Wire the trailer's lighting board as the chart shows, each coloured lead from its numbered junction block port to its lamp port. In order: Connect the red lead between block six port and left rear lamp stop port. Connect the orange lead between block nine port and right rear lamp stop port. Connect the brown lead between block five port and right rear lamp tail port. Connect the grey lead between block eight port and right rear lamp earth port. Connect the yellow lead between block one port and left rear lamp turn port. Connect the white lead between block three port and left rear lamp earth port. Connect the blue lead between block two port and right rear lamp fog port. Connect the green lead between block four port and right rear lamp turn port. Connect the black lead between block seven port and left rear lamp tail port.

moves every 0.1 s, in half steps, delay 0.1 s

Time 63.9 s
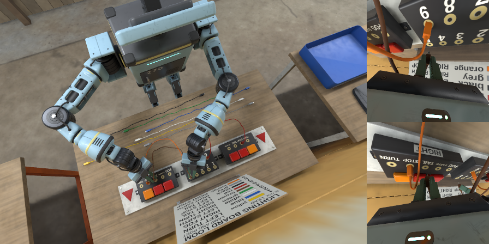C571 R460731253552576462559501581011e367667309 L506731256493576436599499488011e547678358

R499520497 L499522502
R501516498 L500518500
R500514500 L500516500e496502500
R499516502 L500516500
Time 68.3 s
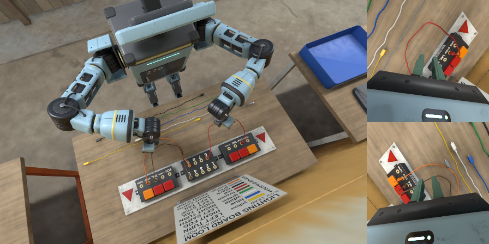C571 R450715290467592477490520597020e396642305 L555715328538592509566480428020e582651384

R505530533505484533500 L576530579529516480500e529502537
R505534533504484535500 L577534577529516480500e529508537
R505544533503484532500 L575544576526516481500e526516534
R504552530504484530500 L573552572524514480500e524520530
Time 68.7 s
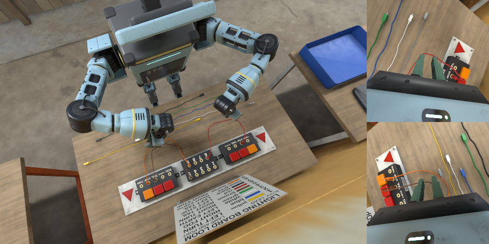C571 R451722297448581474473513595020e412646304 L572722345553582522554487417020e588653393

R505558528503486528500 L566558567523512482500
R505564527503488523500 L562564561520512485500
R505560522502490521500 L555560553517510488500
R503548519503492519500 L546550545514508489500
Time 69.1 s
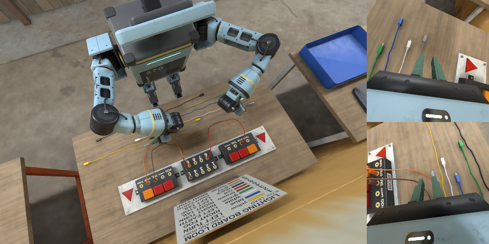C571 R452735303435570470462504592020e426656304 L587735360565571529544496410020e593660398

R502536514501492512500 L532536532510508492500
R502524510501494507500 L520524520507504494500
R500512504 L508512510503502497500
hold
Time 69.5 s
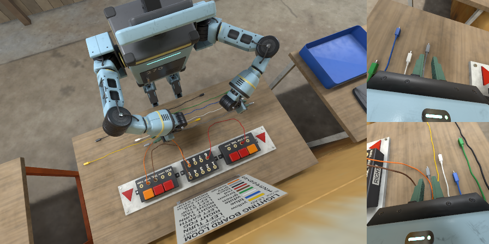C571 R453742306431564467457500590020e431661305 L593742366570565531540500408020e594663400

hold
hold
R489506495500502500500 L512504503
R476512489e486498496 L523510508
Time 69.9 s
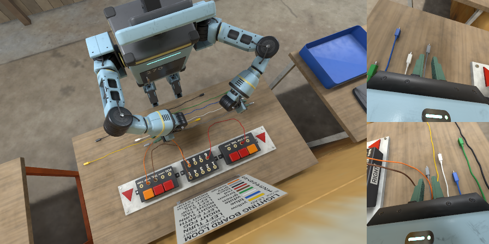C571 R452742306431565468458500591020e430661305 L594743366570565530540500408020e594663401

R467518485500502500500 L534518513
R462520483 L539522516500502500500e509502519
R464524483500502500500 L535524514e508506517
R471524487 L528522511e509518519
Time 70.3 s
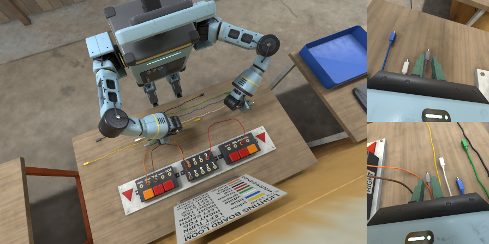C571 R444747302430565469459500591020e425662303 L602747369570565530539500408020e596664405

R482522492 L518522508e508524517
R493518497 L509518504e503520508
R498512499 L504512502e501512503
R500508500 L500508500
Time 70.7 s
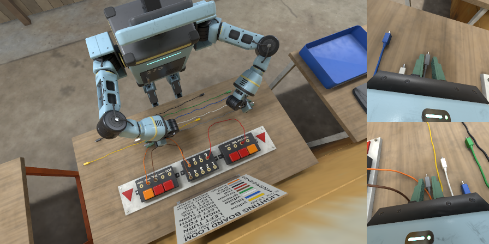C571 R442751301430564469459500591020e424664303 L604751370570565530539500408020e597668407

hold
hold
R500506500500500500480 L498504499500500500480
hold
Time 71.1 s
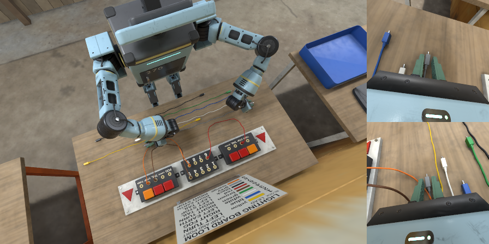C571 R442751301430564468459501591018e424664303 L604751371570564530539500408013e597668407

hold
L502504496
R499498502503500497500 L502496496497502503500
R500482500504500495500 L500480496496502505500
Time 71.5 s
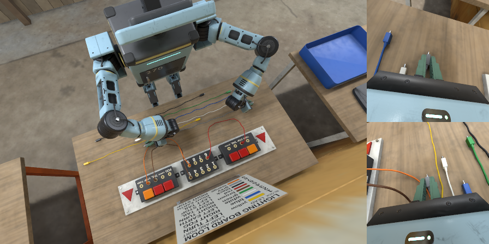C571 R442750301430564468459501591011e424664303 L604751371570565530539500408011e597668407

R500460500502500490500 L494458493492500507500
R501442498500500485500 L486442492489498510500
R496436494498500479500 L466438483485500513500
R488438488495502476500 L442438467481500513500
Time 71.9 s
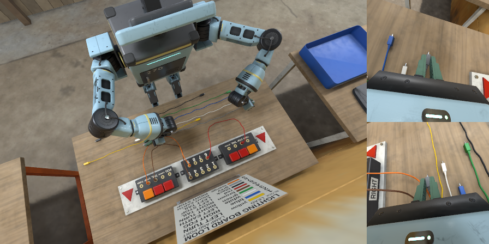C571 R441739300438572468459505591011e414655302 L600740368565572524539495408011e599662413

R480442482494502475500e425446506 L422442458477498512500e491470485
R476448480493500477500 L413448454478498510500
R476454480490500478500 L411454453478500510500
R478458481490500478500 L411458453476500509500
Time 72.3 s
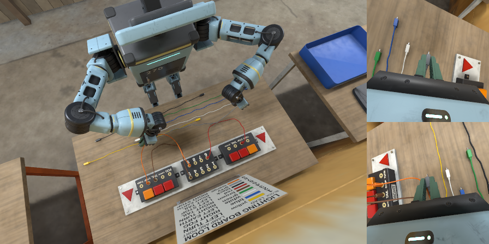C571 R437728296452580464462518591011e397645304 L582728358559580511540482410011e596657408

R480460480491502476500 L410462451476500509500e476478452
R483464479489502475500 L408466447475500511500
R486470478489500475500 L407470444475500513500
R492474479488500473500 L408474445473498512500
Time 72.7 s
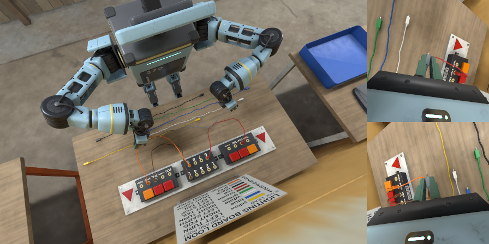C571 R433720292468585458467531589011e380642308 L562720347553585495542469415011e591653397

R496476479489500471500 L407476443471498511500
R498478479489500471500 L406480440470500513500e459492444
R504484477488502468500 L408484436469500515500e458492448
R508488477489502466500 L409486435469498515500e458502448
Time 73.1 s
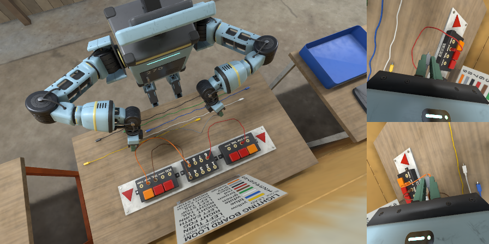C571 R433715287487586451477545586011e366644313 L541715333545586476547454425011e582652385

R515490476491502467500 L413488434470498517500e460506453
R520492474492504465500 L422492434469498519500e466510463
R526492472492506464500 L433490435469496521500
R529494474497506463500 L445494438470494524500
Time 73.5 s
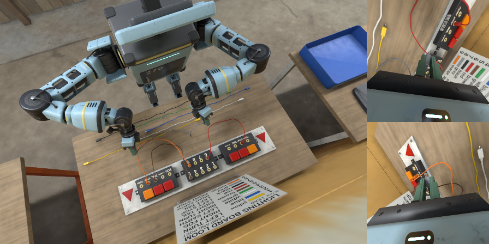C571 R437713281508584446493555583011e358649317 L524713319534584457556445438011e574654375

R533496471499506462500 L456498438471494524500
R536496470499508462500 L465496438473492525500
R540498470503510464500 L474498440477490527500
R543498469505510465500 L483498442479490528500
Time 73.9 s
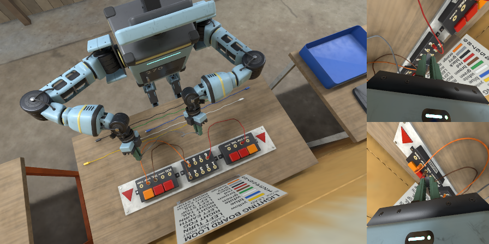C571 R445712275528579445514553584011e356653318 L515712305521579443571447453011e571660372

R544500470507512466500e511506490 L489500442479488528500e503524499
R544500470509514467500 L492500444481486528500
R544502470510514467500 L493504447484486530500
R544506470514516469500 L495506447488486532500
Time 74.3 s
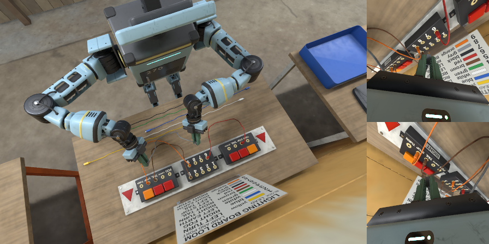C571 R455712268542574447535541585011e359655315 L513713293511574434585459468011e571666371

R543510469515516472500 L496510446490484533500
R540514470517516473500 L497514448491484533500
R536524470522516475500 L497526453499484532500
R529536469528514482500e535508481 L500536456506486531500
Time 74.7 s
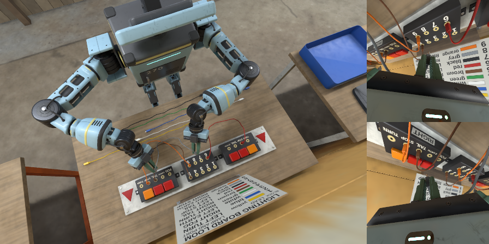C571 R464716262550572452552519583011e365659311 L512716281501572431596481481011e569675370

R523546473527512488500e538510480 L503548464509488528500
R518554480524510491500e532516484 L506554472509490524500e488530497
R510554487516508494500 L503554484508494517500
R503538493 L501538494
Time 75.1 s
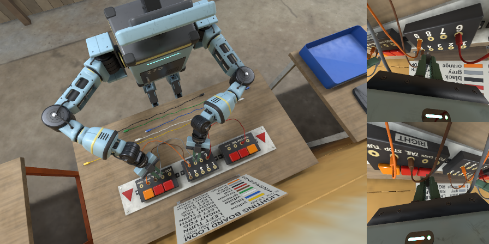C571 R469727257552576461559500581011e372662307 L512727275493576436599499488011e566681369

R498530499 L500530500
R498512499500500500500
hold
L502500501500498500500
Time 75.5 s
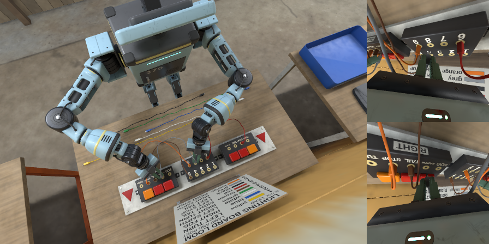C571 R469731257552576462559500580011e373664307 L512731275493577436599500488011e566683369

hold
L500500500
hold
R500502500 L500502500
R500510500 L500510500
R502518501 L500518500
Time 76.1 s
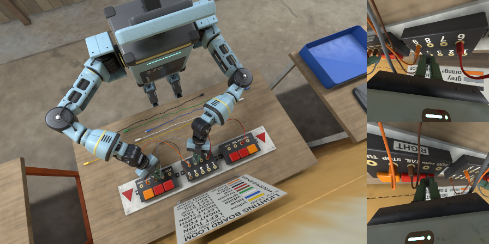C571 R469731257552576462559500580011e373664307 L513731275493577436599500489011e565684369

R500520500 L500520500
R500518500 L500516500
R500516500 L500514500
R500516500 L500516500
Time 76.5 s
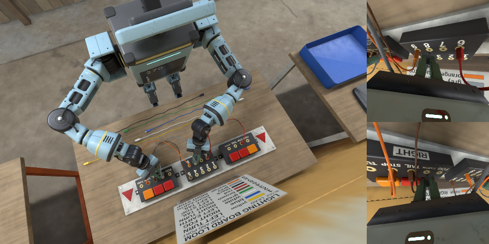C571 R469735257552576462559500581011e374666306 L513735275493577436599500489011e565686370

R500520500 L500522500
R500528500 L500526500
R500532500 L500532500
R500536500 L500536500
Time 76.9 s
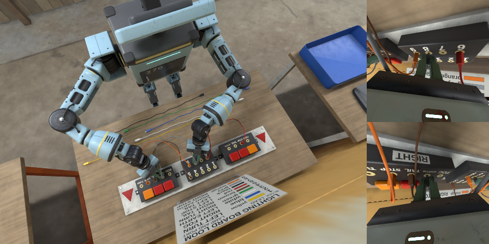C571 R469737257553575460559500580011e374668306 L513738275493575435599500489011e565688370

L500532500
R499524502 L500524500
R500516500 L500516500e500494496
R500506500e506488496 L500506500
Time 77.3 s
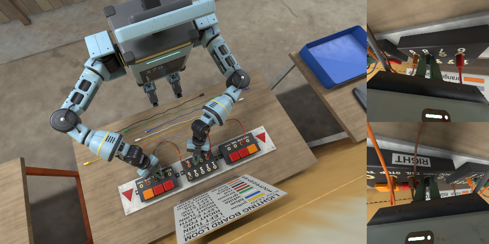C571 R469738257553575460560500580011e374669306 L513739275493575434599500489011e565688370

R500500500 L500500500
R499496502 L500496500
R499494502 L499494502
hold
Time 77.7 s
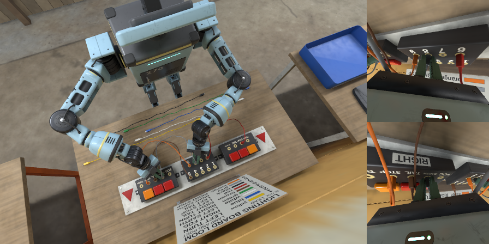C571 R469738257552576462559500580011e374667306 L513739275493577436599500489011e565687369

hold
R499498502 L499498502
hold
hold
hold
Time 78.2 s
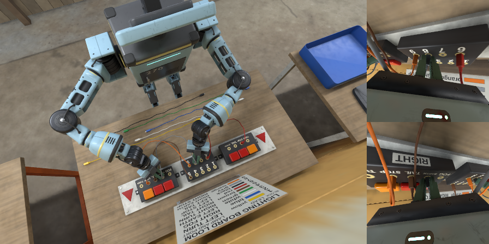C571 R469738257552576462559500580011e374667306 L513739275493577436599500489011e565687369

R499498502500500500510 L499498502500500500510
R499498502500500500509 L499498502500500500509
hold
hold
